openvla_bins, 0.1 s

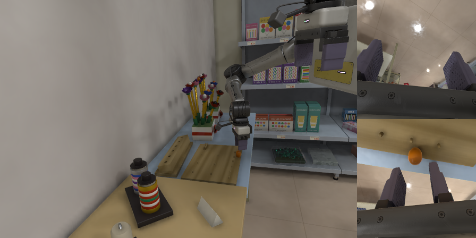R 289 120 1040, 10 95 30, -5 -30 95, 38. L 302 -124 493, 9 95 30, -1 -30 95, 94. Base. Camera 525, -9 -95 -30

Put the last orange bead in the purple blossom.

128 128 128 128 128 128 102 128 128 128 128 128 128 255 128 128 128
